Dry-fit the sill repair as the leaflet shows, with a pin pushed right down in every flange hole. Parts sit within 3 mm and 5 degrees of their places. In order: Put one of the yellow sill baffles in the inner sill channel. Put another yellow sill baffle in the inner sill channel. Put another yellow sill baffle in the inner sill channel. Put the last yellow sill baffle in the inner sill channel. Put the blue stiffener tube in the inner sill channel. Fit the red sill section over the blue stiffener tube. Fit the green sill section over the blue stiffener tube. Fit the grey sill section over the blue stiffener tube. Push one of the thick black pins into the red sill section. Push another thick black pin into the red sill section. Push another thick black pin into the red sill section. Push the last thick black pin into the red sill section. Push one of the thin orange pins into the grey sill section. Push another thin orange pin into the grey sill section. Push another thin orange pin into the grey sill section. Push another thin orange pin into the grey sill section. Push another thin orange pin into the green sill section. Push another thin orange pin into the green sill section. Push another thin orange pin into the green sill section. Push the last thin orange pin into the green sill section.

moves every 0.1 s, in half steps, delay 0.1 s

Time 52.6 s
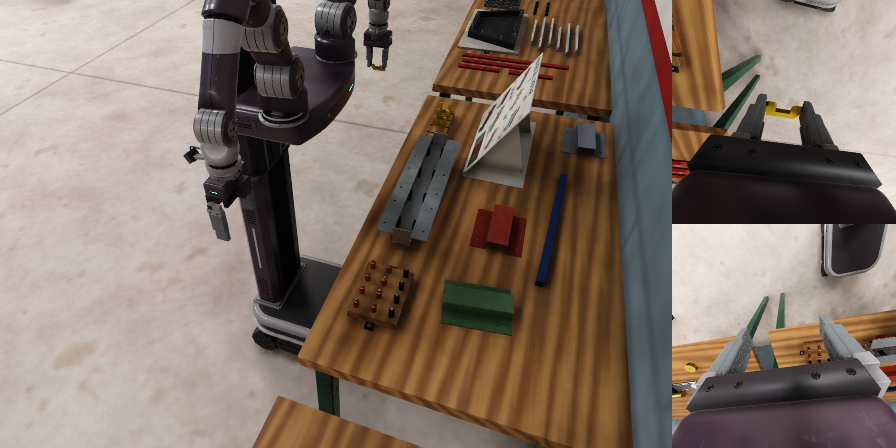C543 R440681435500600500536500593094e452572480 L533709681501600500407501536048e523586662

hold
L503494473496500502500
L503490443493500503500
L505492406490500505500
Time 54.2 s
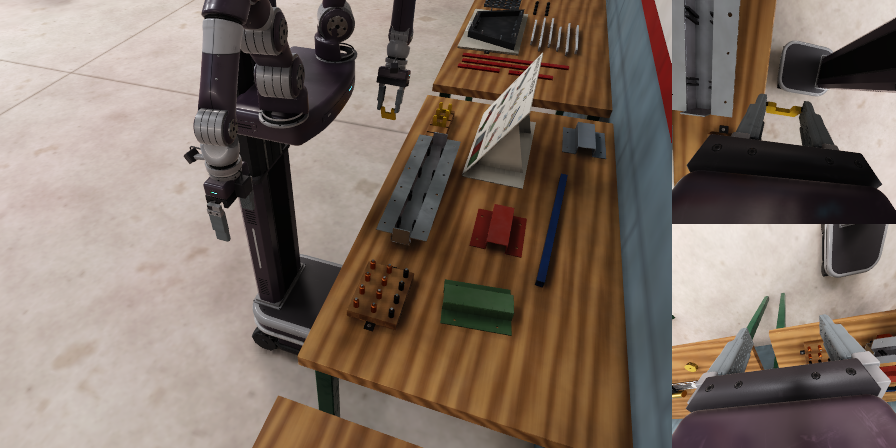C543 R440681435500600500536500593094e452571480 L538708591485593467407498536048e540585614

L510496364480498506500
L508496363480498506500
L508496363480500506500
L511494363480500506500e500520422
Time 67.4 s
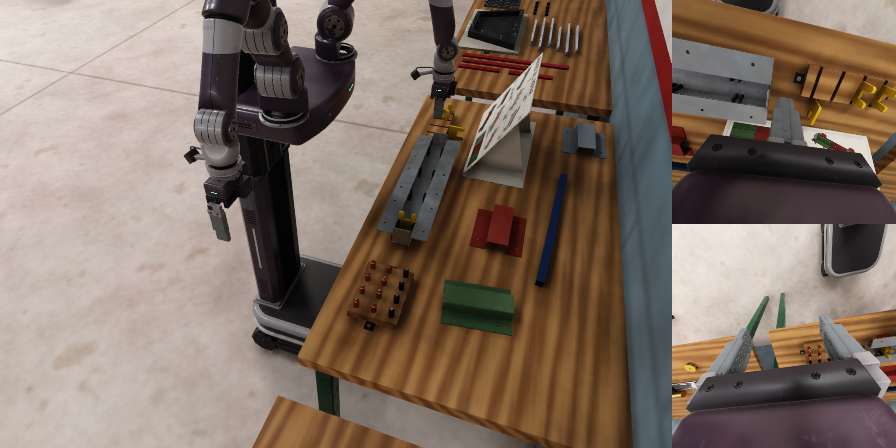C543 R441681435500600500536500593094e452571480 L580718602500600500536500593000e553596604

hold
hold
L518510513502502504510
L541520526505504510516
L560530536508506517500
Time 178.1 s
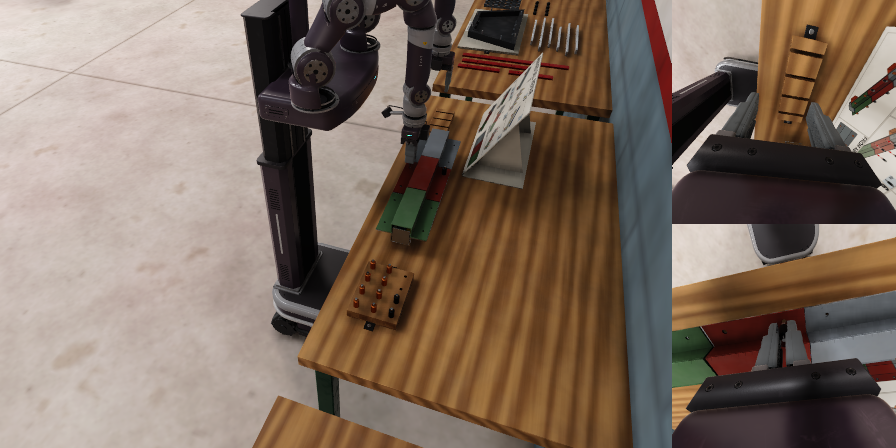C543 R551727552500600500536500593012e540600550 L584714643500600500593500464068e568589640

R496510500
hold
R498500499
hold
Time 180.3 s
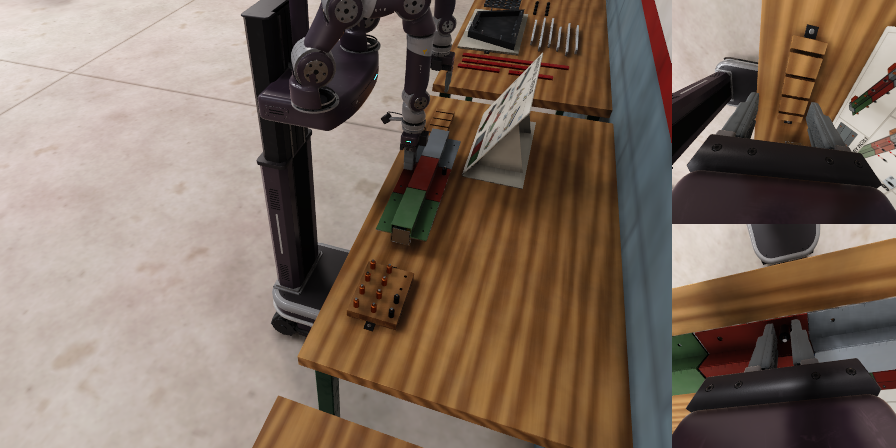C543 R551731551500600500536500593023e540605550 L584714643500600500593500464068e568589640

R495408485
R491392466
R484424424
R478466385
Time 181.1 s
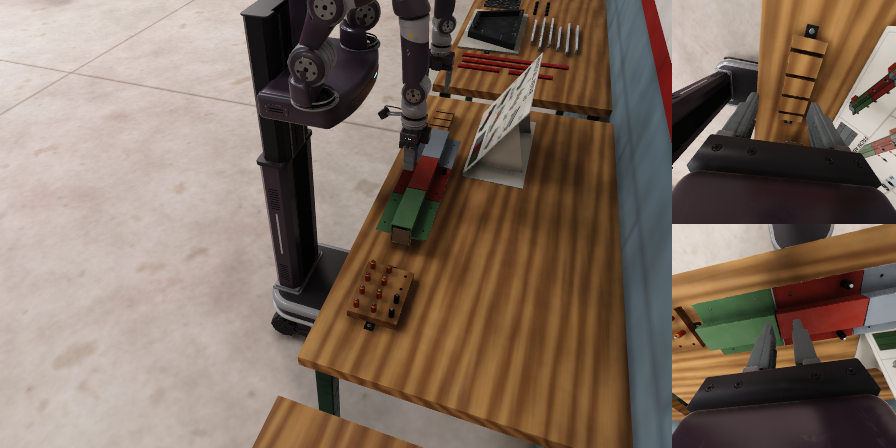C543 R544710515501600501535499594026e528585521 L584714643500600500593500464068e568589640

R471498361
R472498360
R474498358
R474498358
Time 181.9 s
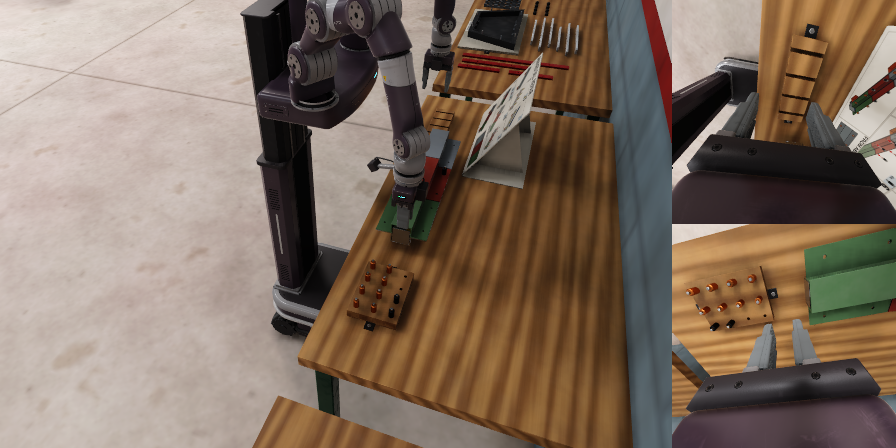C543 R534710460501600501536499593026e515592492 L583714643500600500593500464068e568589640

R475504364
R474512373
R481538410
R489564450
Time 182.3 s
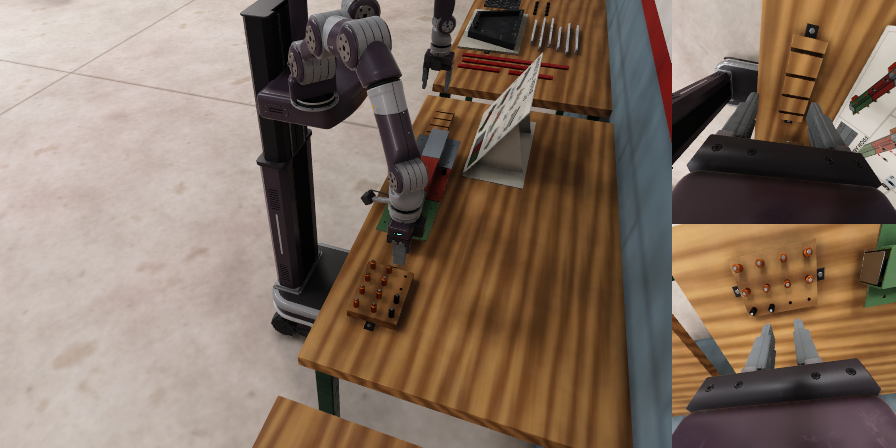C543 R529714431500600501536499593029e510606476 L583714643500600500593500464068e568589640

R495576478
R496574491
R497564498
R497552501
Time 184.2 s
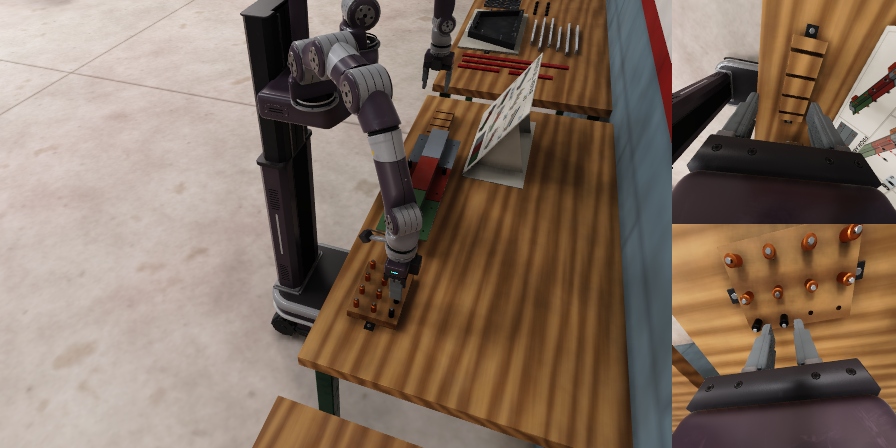C543 R528735429500600500536500593029e511625470 L583714643500600500593500464068e568589640

R499524502
R499508502
R499500502500500500477
hold
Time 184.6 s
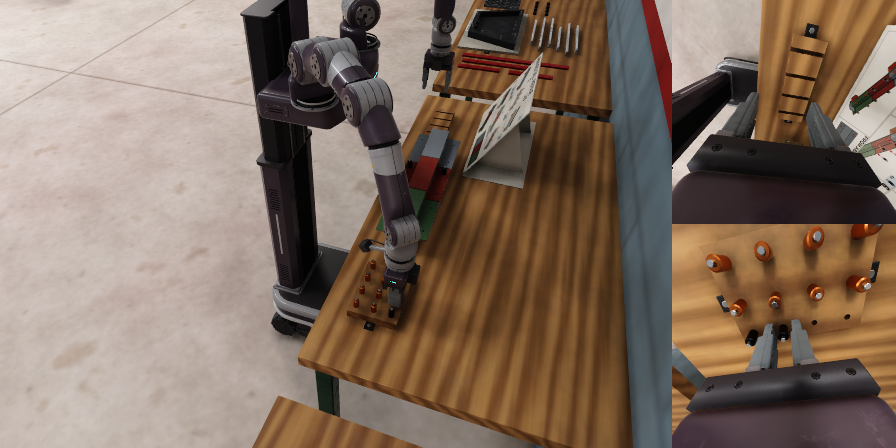C543 R528742429500600500536500593023e511630470 L583714643500600500593500464068e568589640

hold
hold
R498494503
R498474503
R500448504
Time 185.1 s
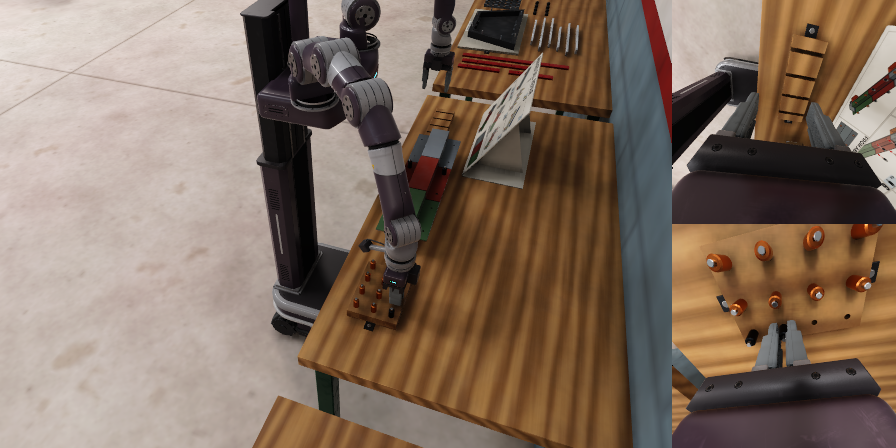C543 R528742429500600500536500593012e511630470 L583714643500600500593500464068e568589640

R508418521
R516404543
R529420575
R540450601
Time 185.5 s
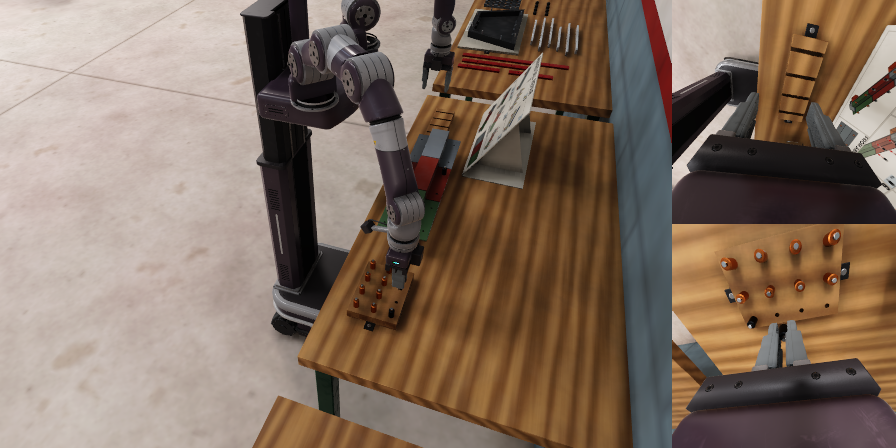C543 R530727433500600499536501593012e512615474 L583714643500600500593500464068e568589640

R546476614
R549492618
R548498620
R548498620
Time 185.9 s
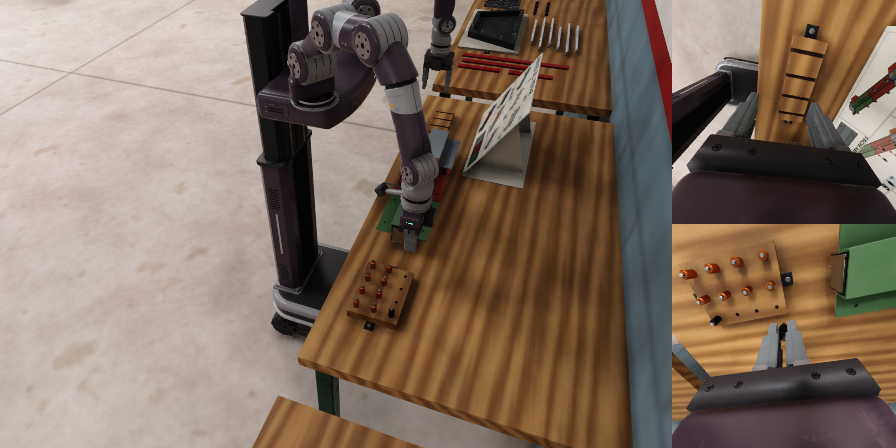C543 R540720455500600499536501593012e519603486 L583714643500600500593500464068e568589640

R548498620
R548500620
R549500621
R549500621
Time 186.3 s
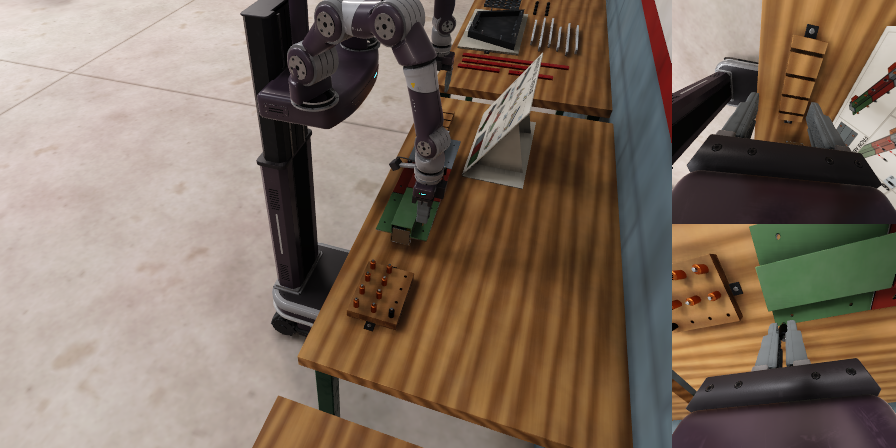C543 R552720483500600499536501593012e531598504 L583714643500600500593500464068e568589640

R548500620
R547500617
R541502604
R532504584
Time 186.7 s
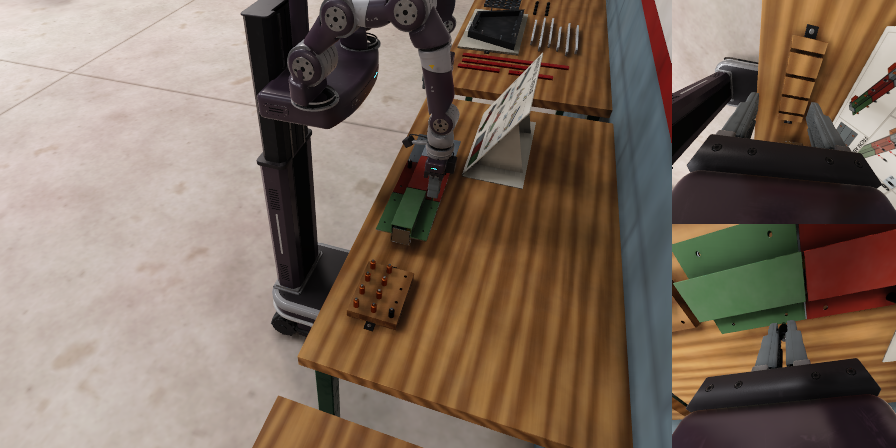C543 R561720505500600499536501593012e538598516 L584714643500600500593500464068e568589640

R521514556
R511520531
R504516512
hold
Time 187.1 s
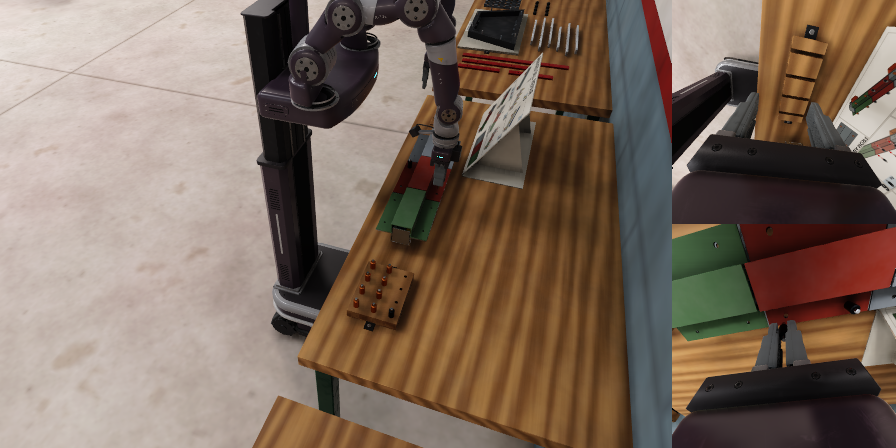C543 R567723518500600499536501593012e542600525 L584714643500600500593500464068e568589640

hold
hold
R497498501
hold
hold
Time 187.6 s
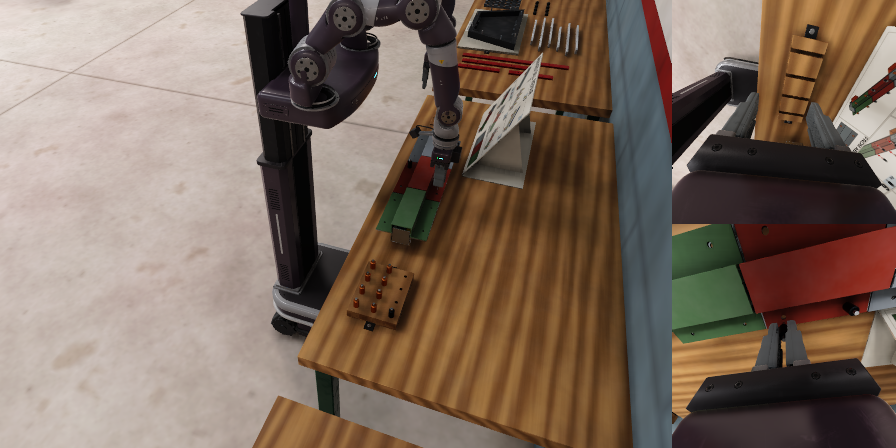C543 R567723518500600500536500593012e543601525 L583714643500600500593500464068e568589640

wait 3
R496506500
R494516501
R496522500
R498522499
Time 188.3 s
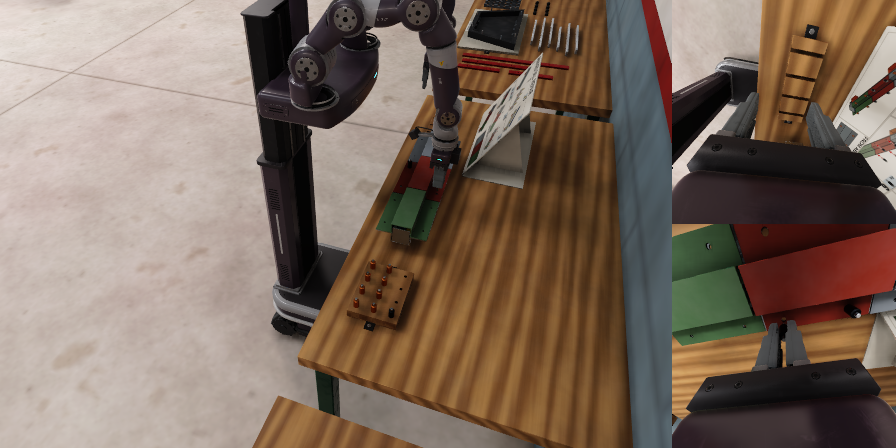C543 R567725518500600500536500593012e543602525 L583714643500600500593500464068e568589640

R496516500
R497510501
hold
hold
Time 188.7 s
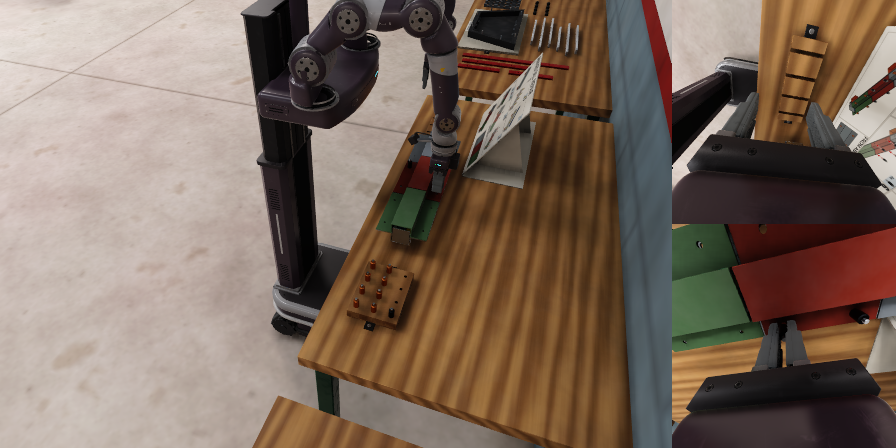C543 R567729518500600500536500593012e545605525 L584714643500600500593500464068e568589640

hold
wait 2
R497500498
hold
R497498498
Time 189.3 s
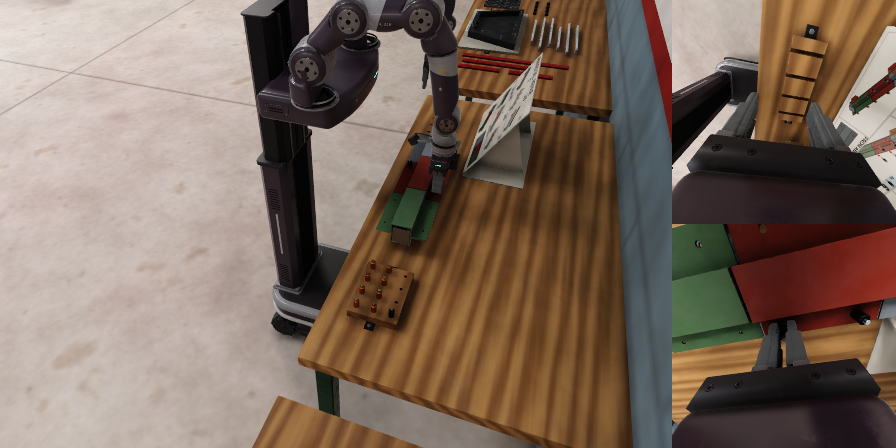C543 R566730518500600500536500593012e545606525 L584714643500600500593500464068e568589640

hold
hold
R497508498
R497516498
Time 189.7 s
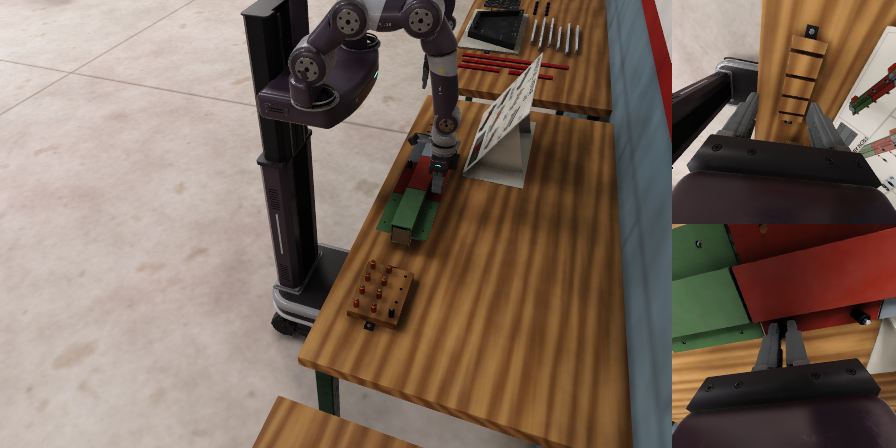C543 R567730518500600500536500593012e545606524 L584714643500600500593500464068e568589640

hold
R498502499500500500511
hold
hold
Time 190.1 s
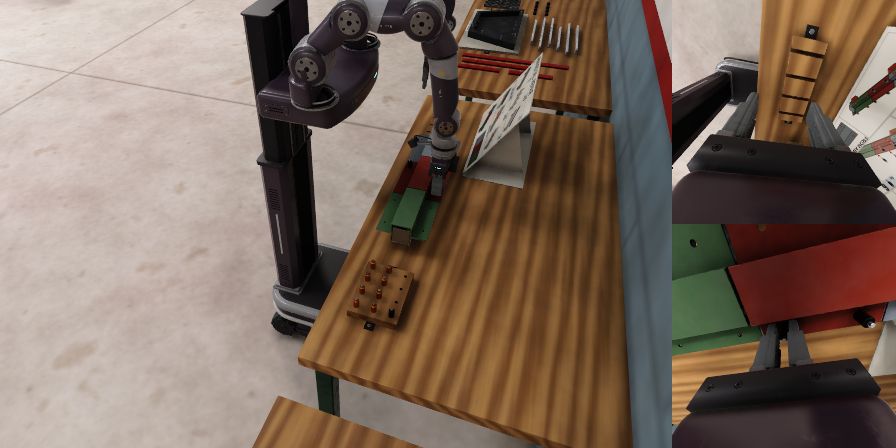C543 R567732518500600500536500593023e546608524 L583714643500600500593500464068e568589640

hold
R496494500
R496470500
R494444494
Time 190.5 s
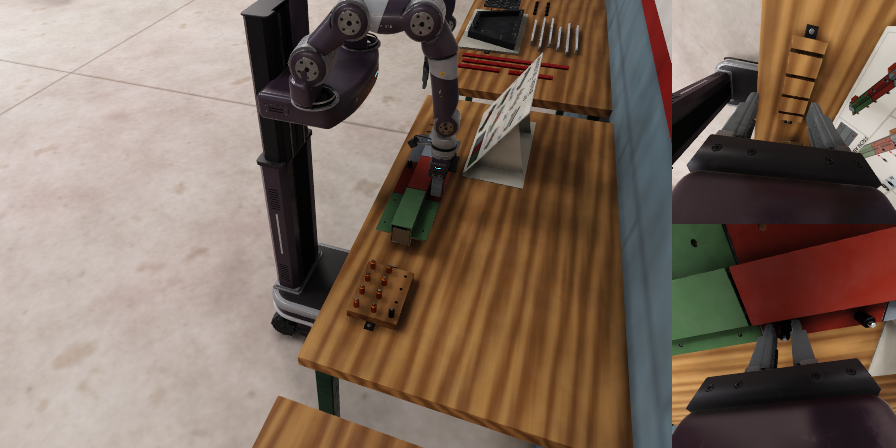C543 R566731518500600500536500593023e545607524 L584714643500600500593500464068e568589640

R485420467
R472414435
R459442403
R450478381500500500503
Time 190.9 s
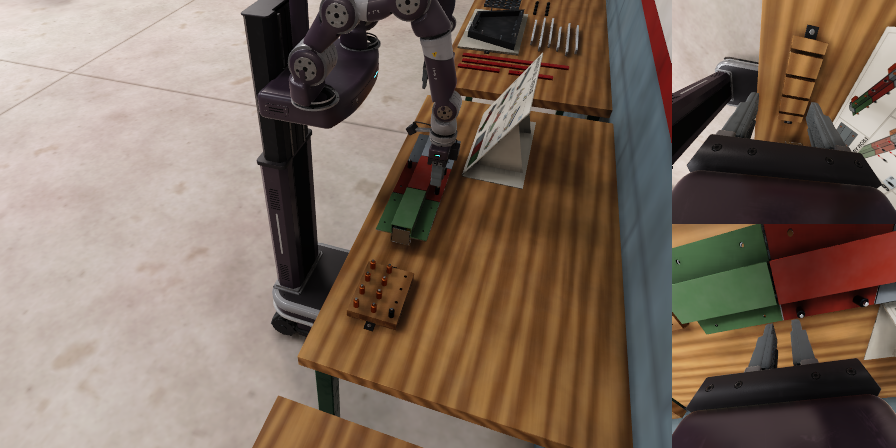C543 R563715509501600500536500593023e537595521 L583714643500600500593500464068e568589640

R446496369
R444500368
R443498369
R443498369
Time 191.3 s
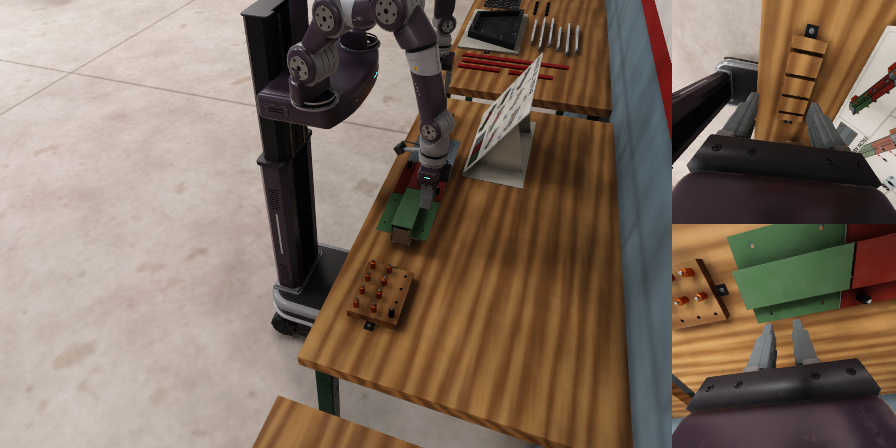C543 R551714482501600501536499593026e528594504 L584714643500600500593500464068e568589640

R443498369
R443500369
R444500370
R446500369497498501500
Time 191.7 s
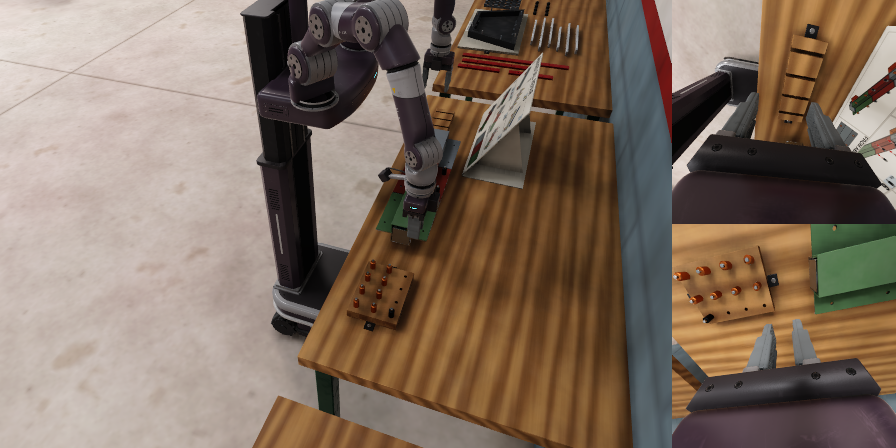C543 R540714455501600501536498593026e518598489 L583714643500600500593500464068e568589640

R444500368
R444504375497500501503
R451522394
R462544417
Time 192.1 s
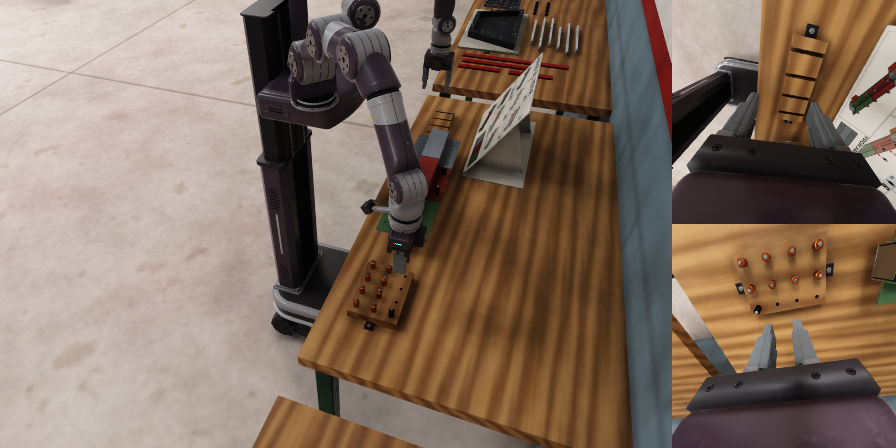C543 R528715428501600501536499593026e510607476 L583714643500600500593500464068e568589640

R476562447
R487568473
R495564490
R498552499
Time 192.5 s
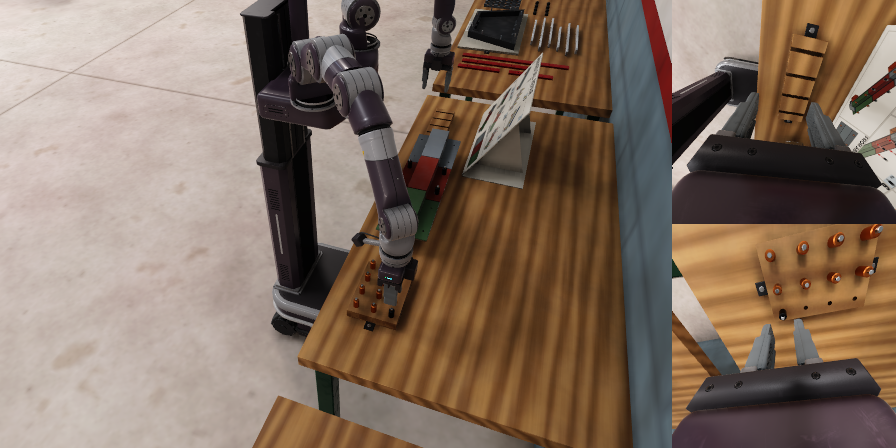C543 R524728418500600501536499593029e507623468 L583714643500600500593500464068e568589640

R499532502
hold
hold
hold
hold
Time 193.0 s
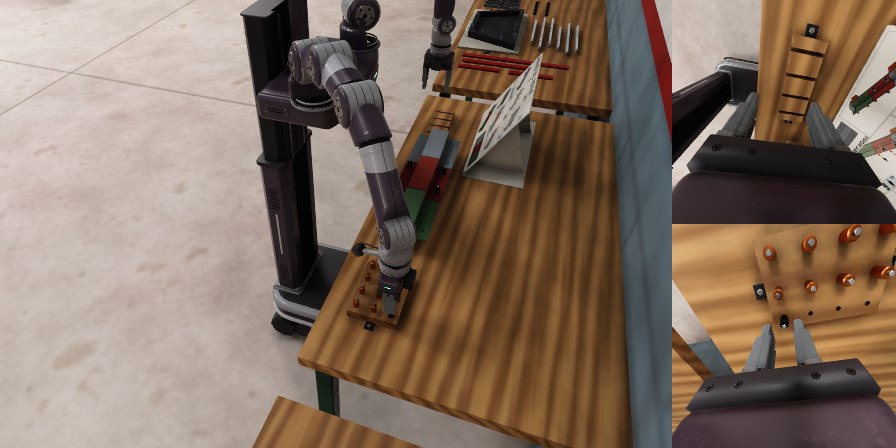C543 R524734418500600500536499593029e507630467 L583714643500600500593500464068e568589640

hold
hold
R500496504
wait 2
R499498502
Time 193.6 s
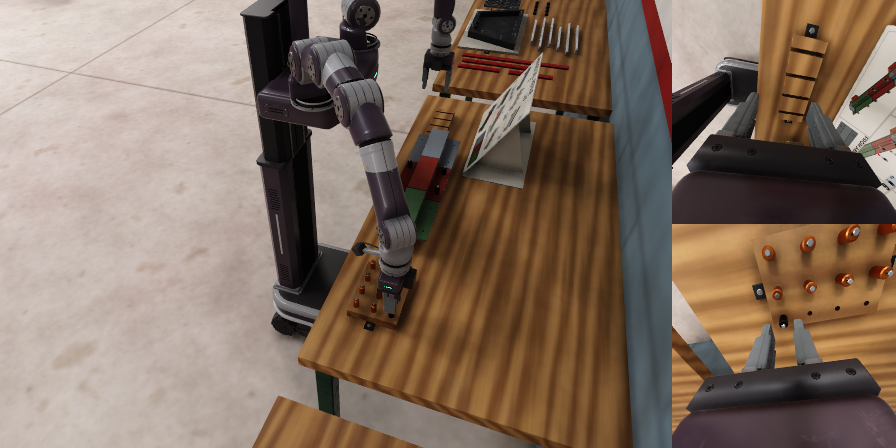C543 R524733419500600500536500593029e507629468 L583714643500600500593500464068e568589640

hold
R499502502
R499522502
R497542501500500500494
R497540501
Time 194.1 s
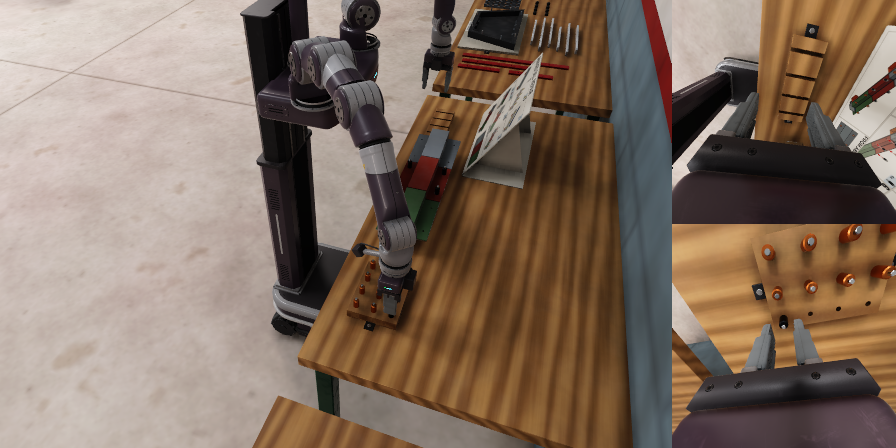C543 R524735418500600500536500593029e507631467 L583714643500600500593500464068e568589640

R499524502
R499508502
R499500502498500499477
hold
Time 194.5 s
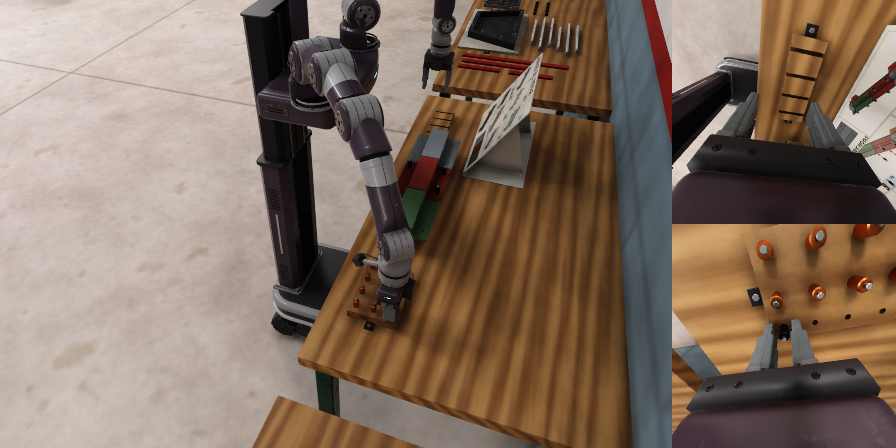C543 R524742418500600500536499593012e507637467 L583714643500600500593500464068e568589640

hold
hold
R499492502
R499470502
R498444506
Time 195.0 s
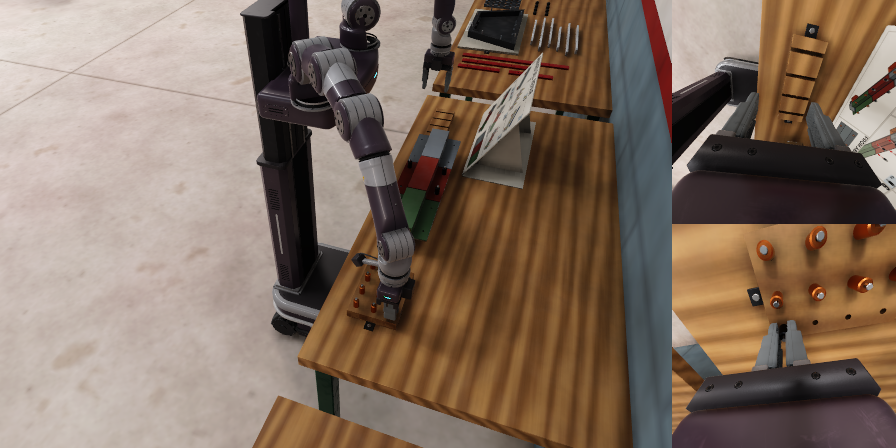C543 R524741418501600500536500593012e507637467 L583714643500600500593500464068e568589640

R502410520
R503392540
R508402574
R514430606
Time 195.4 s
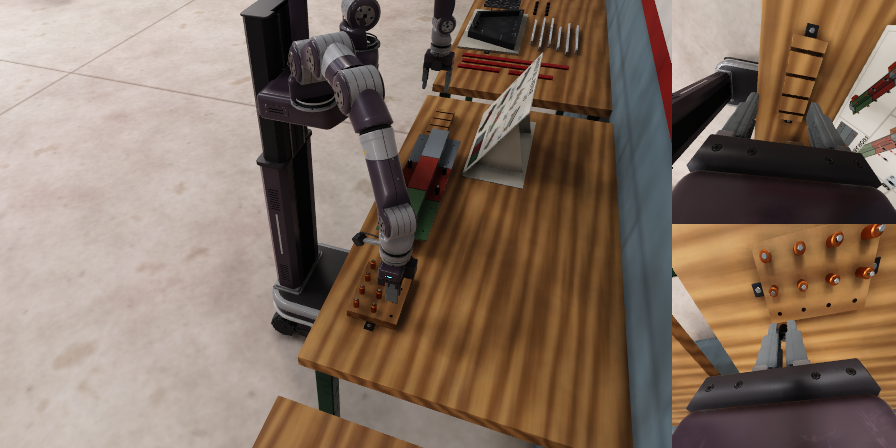C543 R525725422501600499536501593012e507619470 L583714643500600500593500464068e568589640

R518460625
R517484634503500502500
R516496636
R516500636
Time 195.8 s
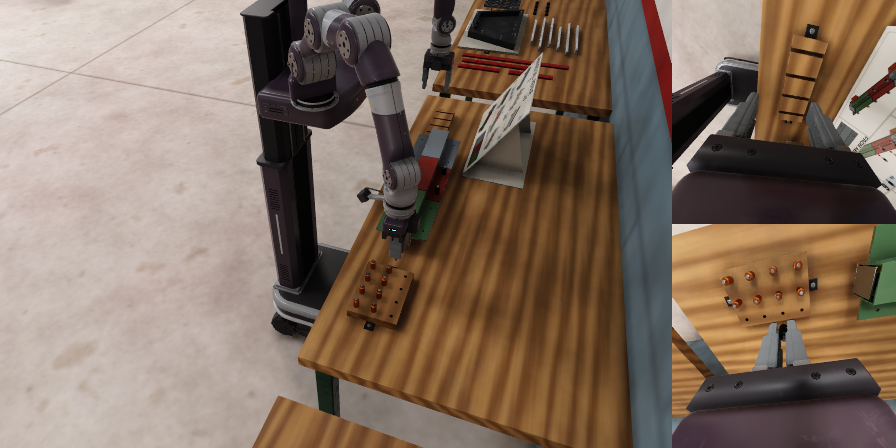C543 R529715446500600499536501593012e511601482 L583714643500600500593500464068e568589640

R516500636
R516500636
R518498637
R519498635
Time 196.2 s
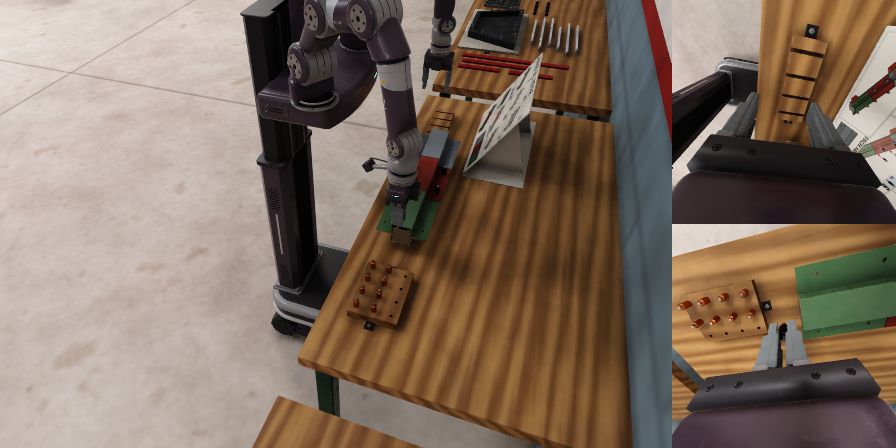C543 R533715478500600499536501593012e519592499 L583714643500600500593500464068e568589640

R517500634
R517500634
R516502636
R515504630
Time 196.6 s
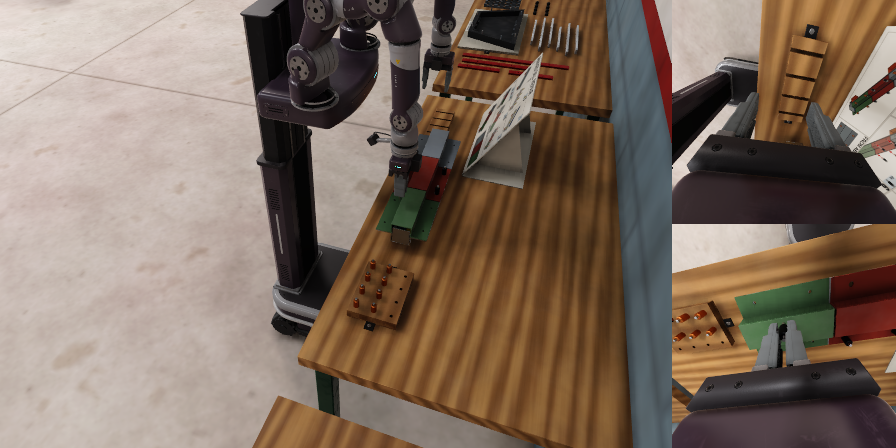C543 R537715502500600499536501593012e525590512 L583714643500600500593500464068e568589640

R513510610
R513514581
R510524549
R505532522
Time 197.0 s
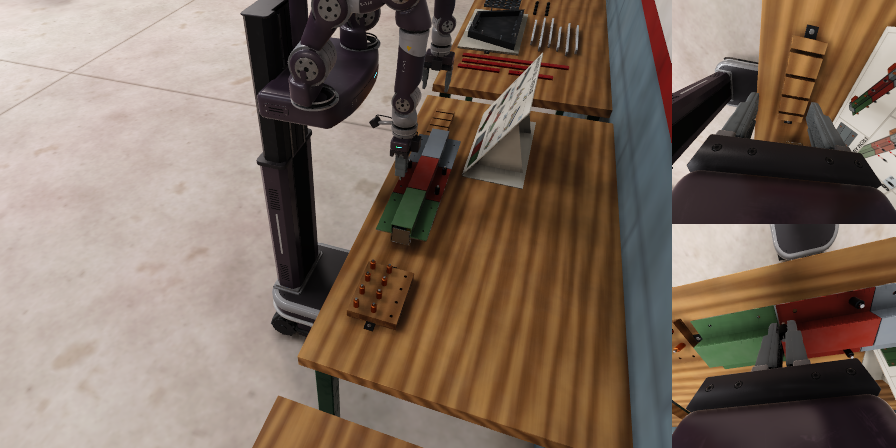C543 R540718526500600499536501593012e533591528 L584714643500600500593500464068e568589640

R501522506
R500508500
hold
R497498501
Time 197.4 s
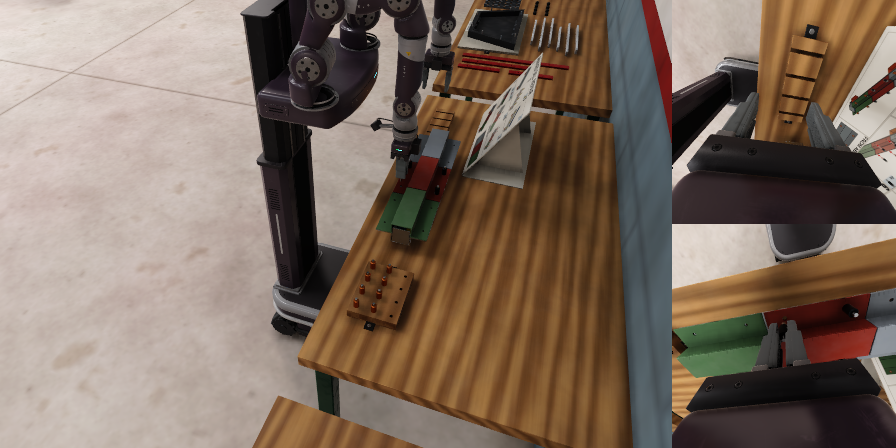C543 R541723528500600500536500593012e532596531 L583714643500600500593500464068e568589640

hold
hold
hold
hold
R497500498
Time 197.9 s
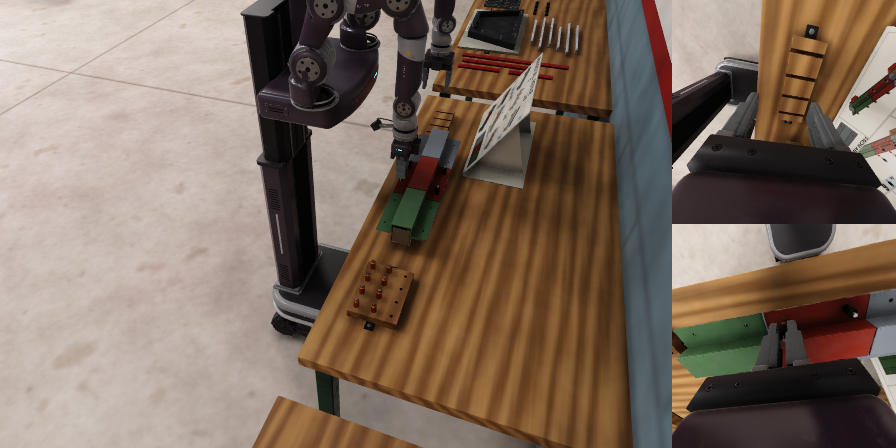C543 R541723528500600500536500593012e532596531 L583714643500600500593500464068e568589640

R498500496
hold
hold
hold
hold
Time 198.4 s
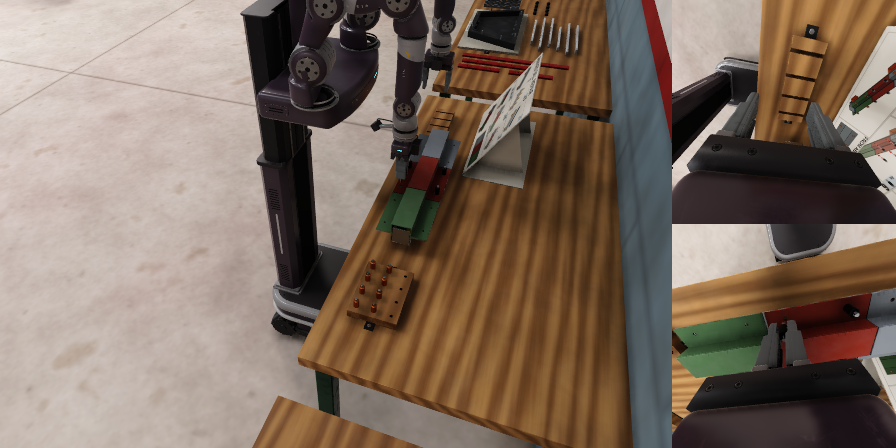C543 R541723528500600500536500593012e532596530 L583714643500600500593500464068e568589640

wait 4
R499508502
R500520504
R499524502
R497522501
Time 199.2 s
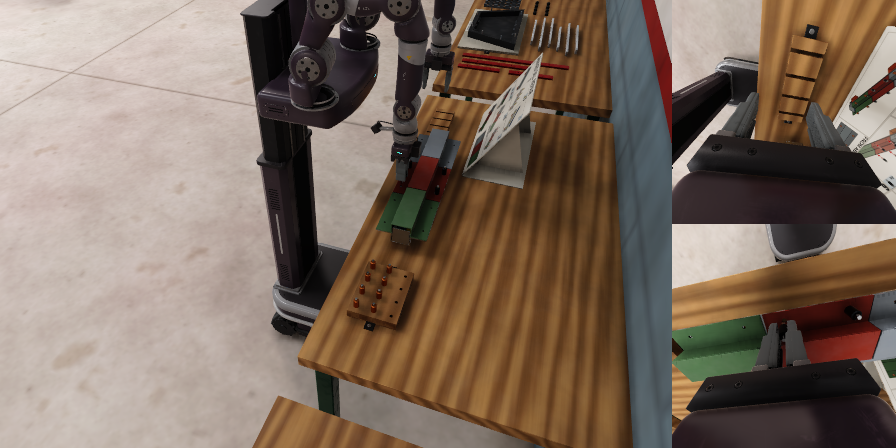C543 R541726529500600500536500593012e533599531 L584714643500600500593500464068e568589640

R498516499
R497510501
hold
R498500499
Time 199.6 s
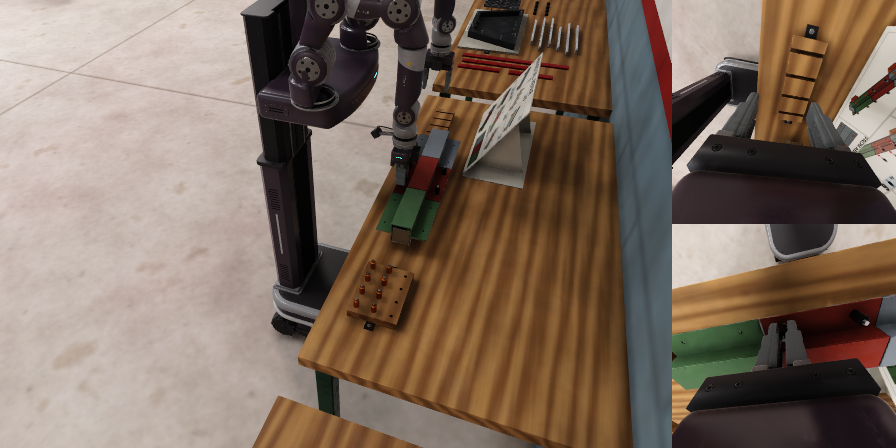C543 R541729529500600500536500593012e533603531 L583714643500600500593500464068e568589640

hold
hold
R497508501
R496514500
R496510500
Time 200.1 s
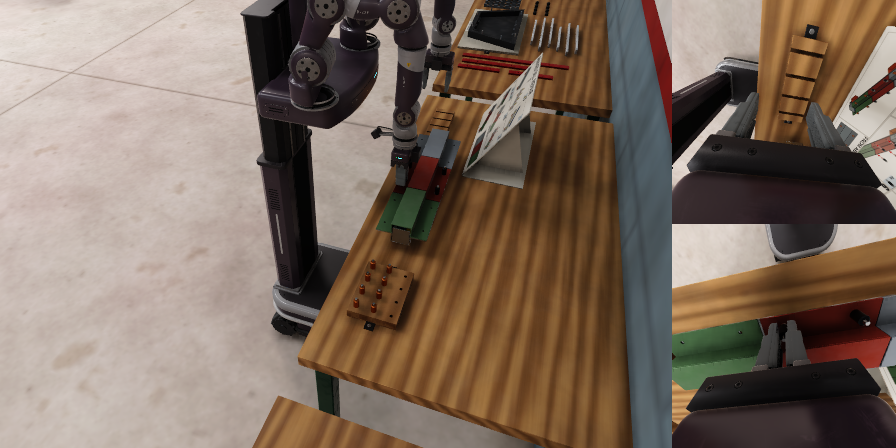C543 R541731529500600500536500593012e533604531 L583714643500600500593500464068e568589640

R497502501500500500511
hold
hold
hold
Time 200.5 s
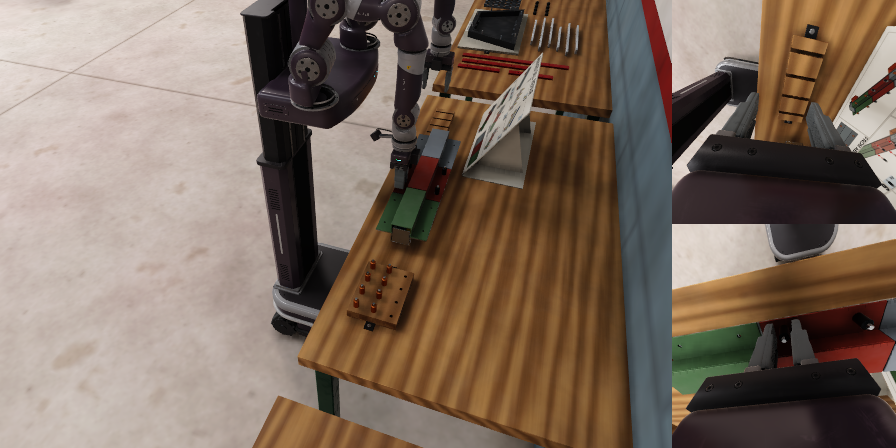C543 R541732529500600500536500593023e533605531 L583714643500600500593500464068e568589640

R498494499
R498474499
R498446496
R495416485
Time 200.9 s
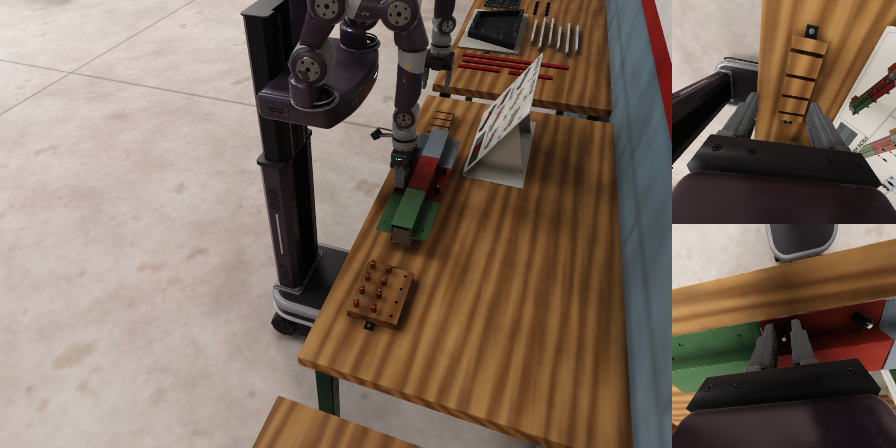C543 R541729529500600500536500593023e532603531 L584714643500600500593500464068e568589640

R491400466
R482428427
R475470390500500500503
R473494370
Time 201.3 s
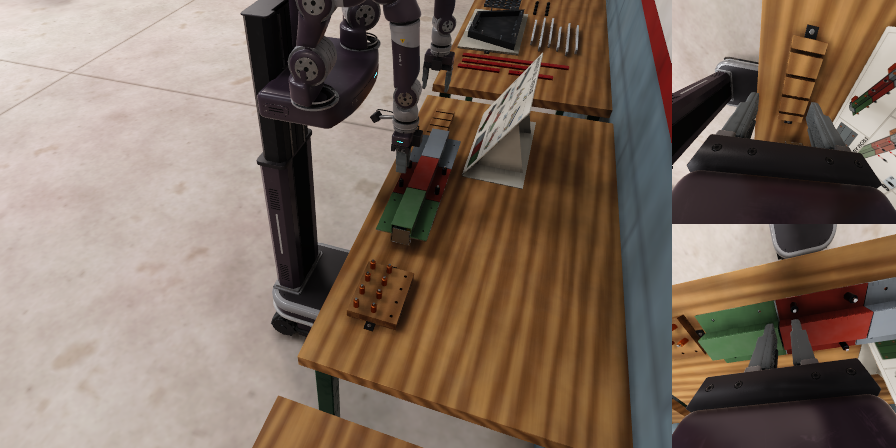C543 R540712521501600500535500594023e523587526 L583714643500600500593500464068e568589640

R471498366
R470500368
R469500369
R471498370
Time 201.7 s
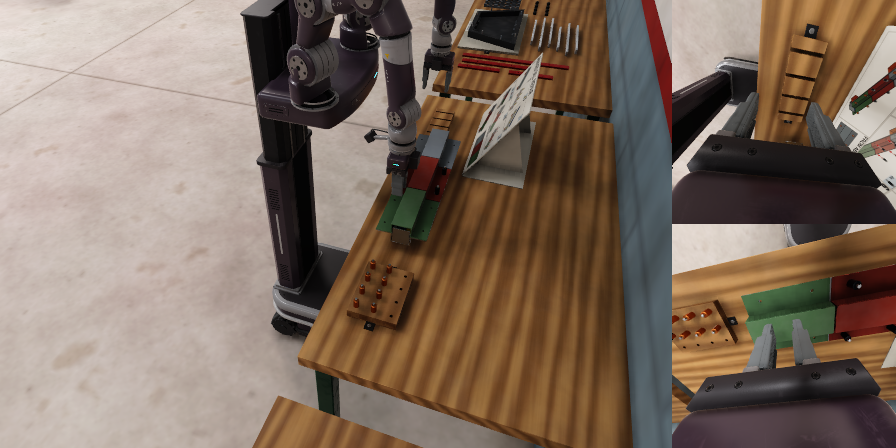C543 R534712494501600501535498594026e516588509 L584714643500600500593500464068e568589640

R471498370496500502503
R471502370
R471510378
R479534413
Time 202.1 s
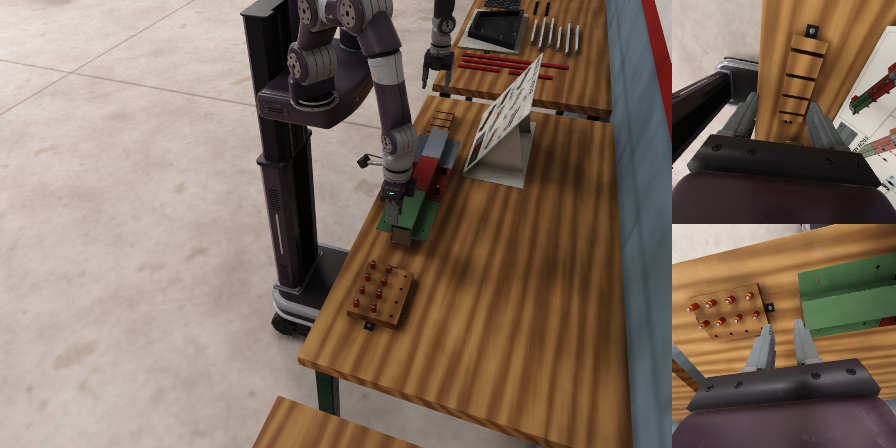C543 R529712466500600501535499594029e510593494 L583714643500600500593500464068e568589640

R487558449
R492570479
R496570491
R498560496
